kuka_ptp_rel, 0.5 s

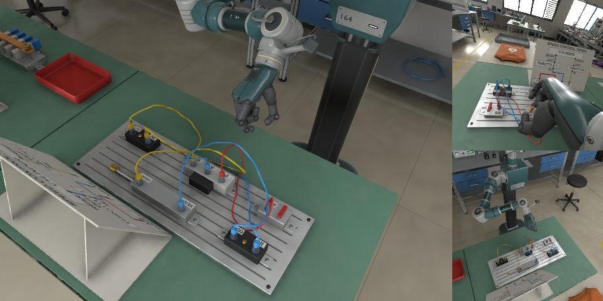R joints 69 40 -67 121 36 -87 99, 555 -26 201, 22 36 -90, 93 -34 9, 18, tips 17 24 106, 17 70 107, 6 44 74, -10 40 66, -22 39 59. Torso joints 669. Base. Camera 1082 217 782, -56 -35 -75, -56 83 3

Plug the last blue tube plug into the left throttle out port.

PTP_REL {A1 4.07, A2 1.79, A3 1.75, A4 13.66, A5 8.68, A6 -12.28, A7 0.63}
GRIP(18.6)
